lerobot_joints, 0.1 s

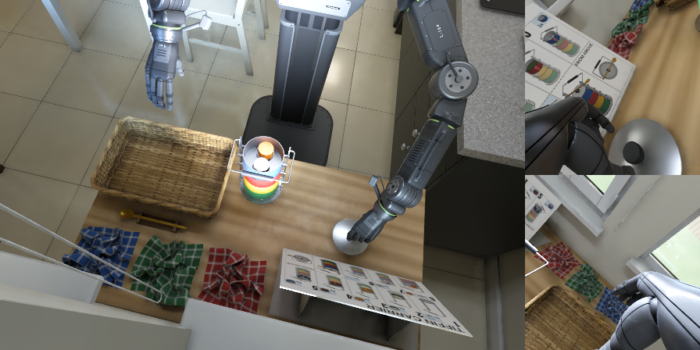R joints 119 70 -109 121 73 -69 55, 500 -271 397, 0 0 -100, 100 0 0, 81, tips 13 -10 103, 18 89 104, 3 90 105, -11 90 102, -24 88 86. L joints 67 38 -101 54 115 -25 -37, 626 267 63, 0 0 -100, -82 57 0, 31, tips 12 -10 104, 12 -69 105, 5 -37 62, -8 -34 55, -18 -33 50. Torso joints 771. Base. Camera 976 18 1069, -42 -5 -91, -22 97 4
{"right_j1.pos": 119.1, "right_j2.pos": 69.6, "right_j3.pos": -109.0, "right_j4.pos": 121.0, "right_j5.pos": 73.1, "right_j6.pos": -69.1, "right_j7.pos": 55.0, "right_grip.pos": 100, "right_thumb_x.pos": 12.5, "right_thumb_y.pos": -10.4, "right_thumb_z.pos": 103.3, "right_index_x.pos": 17.8, "right_index_y.pos": 89.0, "right_index_z.pos": 104.3, "right_middle_x.pos": 3.3, "right_middle_y.pos": 89.6, "right_middle_z.pos": 105.3, "right_ring_x.pos": -10.5, "right_ring_y.pos": 89.9, "right_ring_z.pos": 102.2, "right_little_x.pos": -23.7, "right_little_y.pos": 87.8, "right_little_z.pos": 85.8, "left_j1.pos": 66.5, "left_j2.pos": 38.4, "left_j3.pos": -100.8, "left_j4.pos": 53.8, "left_j5.pos": 114.9, "left_j6.pos": -24.9, "left_j7.pos": -37.5, "left_grip.pos": 38, "left_thumb_x.pos": 12.5, "left_thumb_y.pos": -9.7, "left_thumb_z.pos": 104.4, "left_index_x.pos": 12.1, "left_index_y.pos": -68.9, "left_index_z.pos": 105.3, "left_middle_x.pos": 5.3, "left_middle_y.pos": -36.8, "left_middle_z.pos": 62.3, "left_ring_x.pos": -8.2, "left_ring_y.pos": -34.0, "left_ring_z.pos": 55.4, "left_little_x.pos": -18.2, "left_little_y.pos": -33.0, "left_little_z.pos": 49.7, "t1.pos": 770.8, "forward.pos": 0.0, "left.pos": 0.0, "turn_left.pos": 0.0}

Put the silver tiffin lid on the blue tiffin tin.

{"right_j1.pos": 119.1, "right_j2.pos": 69.6, "right_j3.pos": -109.0, "right_j4.pos": 121.0, "right_j5.pos": 73.1, "right_j6.pos": -69.1, "right_j7.pos": 55.0, "right_grip.pos": 100, "right_thumb_x.pos": 12.5, "right_thumb_y.pos": -10.3, "right_thumb_z.pos": 103.3, "right_index_x.pos": 17.8, "right_index_y.pos": 89.0, "right_index_z.pos": 104.3, "right_middle_x.pos": 3.3, "right_middle_y.pos": 89.6, "right_middle_z.pos": 105.3, "right_ring_x.pos": -10.6, "right_ring_y.pos": 89.9, "right_ring_z.pos": 102.2, "right_little_x.pos": -23.7, "right_little_y.pos": 87.8, "right_little_z.pos": 85.8, "left_j1.pos": 66.6, "left_j2.pos": 38.3, "left_j3.pos": -101.0, "left_j4.pos": 54.0, "left_j5.pos": 114.7, "left_j6.pos": -24.8, "left_j7.pos": -37.2, "left_grip.pos": 37, "left_thumb_x.pos": 12.4, "left_thumb_y.pos": -9.7, "left_thumb_z.pos": 104.4, "left_index_x.pos": 12.1, "left_index_y.pos": -69.4, "left_index_z.pos": 105.3, "left_middle_x.pos": 5.3, "left_middle_y.pos": -36.9, "left_middle_z.pos": 61.9, "left_ring_x.pos": -8.2, "left_ring_y.pos": -34.0, "left_ring_z.pos": 54.9, "left_little_x.pos": -18.1, "left_little_y.pos": -33.0, "left_little_z.pos": 49.4, "t1.pos": 770.8, "forward.pos": 0.1, "left.pos": 0.1, "turn_left.pos": 0.0}
